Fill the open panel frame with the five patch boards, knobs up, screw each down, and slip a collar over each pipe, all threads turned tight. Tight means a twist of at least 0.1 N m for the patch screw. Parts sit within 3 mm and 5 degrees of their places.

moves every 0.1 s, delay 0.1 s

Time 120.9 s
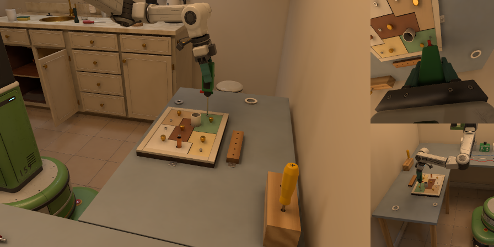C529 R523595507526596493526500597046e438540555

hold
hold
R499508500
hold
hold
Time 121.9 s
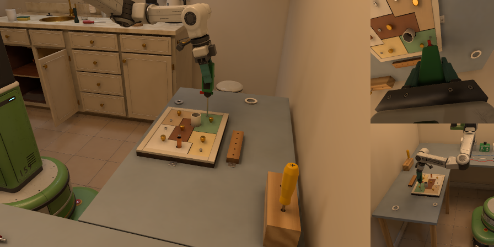C529 R523596507526596493526500597046e437540555

hold
hold
hold
R499508499
R499508499
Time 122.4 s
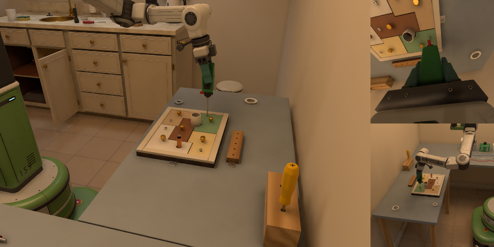C529 R523596507526596493525501597046e437540555

hold
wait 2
R499505500501499501500
R499500500501497501500
R499487500500499501500
R494473498500503501500
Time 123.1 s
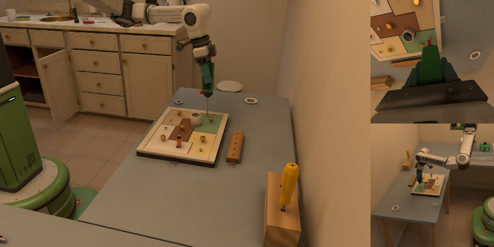C529 R523596507526596494523500597046e438541555

R476473493
R456485488500502500500e472497510
R443493485e463502509
R439498484e459505507
R444503484e462507503
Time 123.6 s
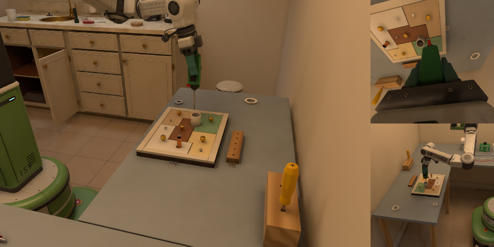C529 R506587503525597493526500596046e428538559

R454507487e467507501
R472512492
R489514497
R497509499
hold
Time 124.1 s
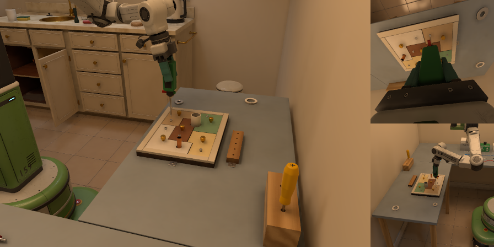C529 R487591497525597493527500596046e413542559

R500499500
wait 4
R500500500
R500503500
R500506500
R499506500
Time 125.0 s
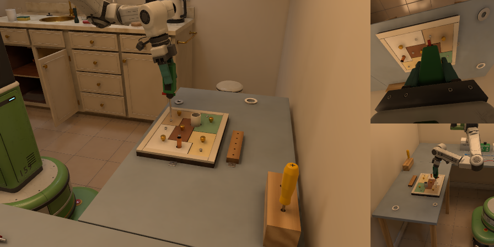C529 R487593497525597493527500596046e412543559

R499506500
R499506500
R500507500
hold
hold
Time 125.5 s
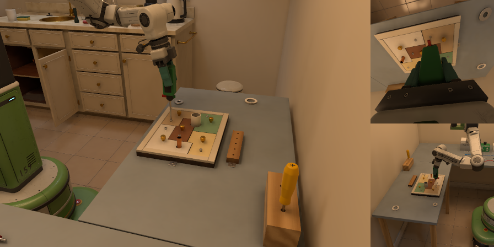C529 R486595497526596493527500596046e412543558

hold
R500507500
hold
hold
R500507500
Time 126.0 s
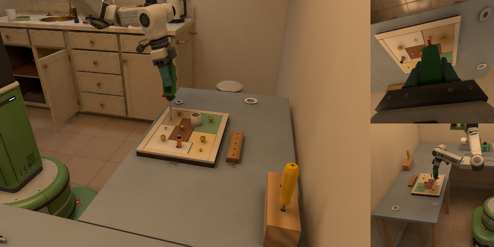C529 R487595497525596493527500596046e412543558

hold
hold
hold
R500507500
hold
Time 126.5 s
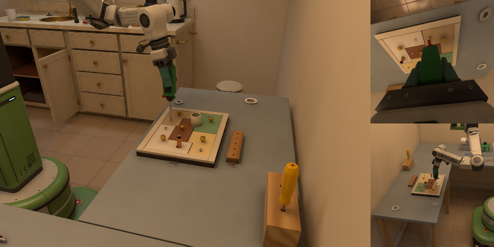C529 R487595497525596493527500596046e412544558

hold
R500507500
hold
hold
R500507500
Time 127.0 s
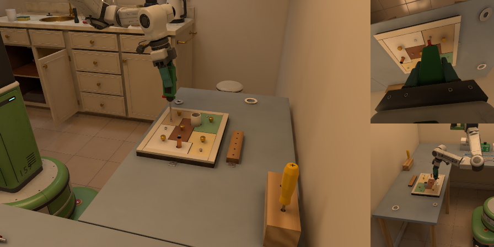C529 R487596497525596493527500596046e412544558

hold
R500507500
hold
hold
R500507500
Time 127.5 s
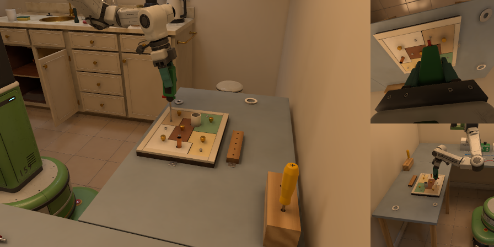C529 R487596497525596493525500597046e412544558

hold
hold
hold
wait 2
R500504500500499500500
R500500500500497500500
